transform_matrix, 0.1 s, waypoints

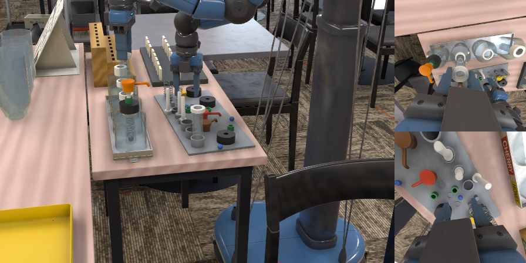R 364 -32 66, 0 0 -100, 94 -34 0, 51. L 563 103 246, 0 0 -100, -32 -95 0, 39. Base. Camera 664 1560 697, -19 -88 -43, -98 20 1
right matrix: 0.339 0.941 0.000 0.364 0.941 -0.339 0.002 -0.032 0.002 0.000 -1.000 0.066; gripper: 0.051
left matrix: 0.948 -0.318 0.001 0.563 -0.318 -0.948 0.000 0.103 0.001 0.000 -1.000 0.246; gripper: 0.039
base: 0.000 0.000 0.000

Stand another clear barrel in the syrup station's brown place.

right matrix: 0.353 0.936 -0.004 0.364 0.936 -0.353 0.001 -0.032 -0.001 -0.004 -1.000 0.042; gripper: 0.033
left matrix: 0.947 -0.321 0.012 0.562 -0.321 -0.947 -0.001 0.103 0.012 -0.003 -1.000 0.238; gripper: 0.036
base: 0.000 0.000 -0.001
